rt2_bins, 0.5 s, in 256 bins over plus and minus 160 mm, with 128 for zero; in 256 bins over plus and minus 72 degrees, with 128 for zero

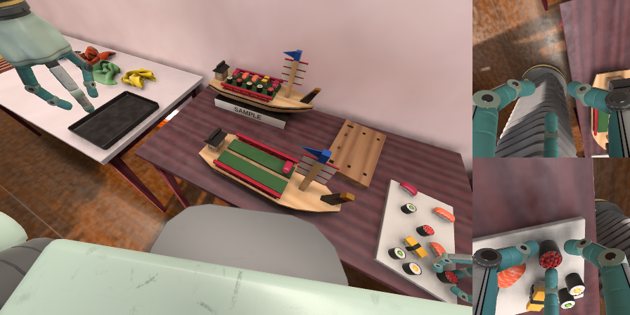R 184 -549 40, -8 18 -98, -40 90 19, 37, tips 0 -26 146, 23 13 147, -23 14 147. L 368 391 359, 0 0 -100, 100 -6 0, 46, tips 0 31 146, 27 -16 147, -26 -16 147. Base. Camera 95 9 588, 58 8 -81, 14 -99 0

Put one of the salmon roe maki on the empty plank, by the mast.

0 128 128 127 128 128 128 205 128 132 128 124 126 128 132 125 128 128 128 128 128 128 128 172 128 128 128 128 128 128 128 128 128 128 128 128
